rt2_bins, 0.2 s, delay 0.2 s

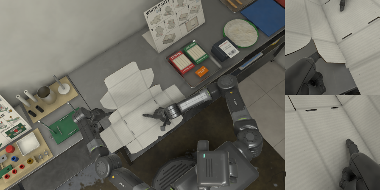R 401 -68 814, -22 -11 -97, 86 45 -24, 69, tips 15 16 107, 28 155 78, 6 44 74, -10 40 66, -21 39 60. L 605 233 849, -4 21 -98, -14 97 21, 62, tips 16 -16 107, 24 -141 99, 6 -43 74, -10 -40 66, -22 -39 60. Base. Camera 51 235 2261, 36 -20 -91, -58 -81 -5

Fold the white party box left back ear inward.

0 128 128 128 128 128 128 82 128 128 128 126 130 126 128 128 128 128 128 128 128 128 128 128 128 128 128 128 128 81 128 128 128 129 128 129 128 128 128 128 128 128 128 128 128 128 128 128
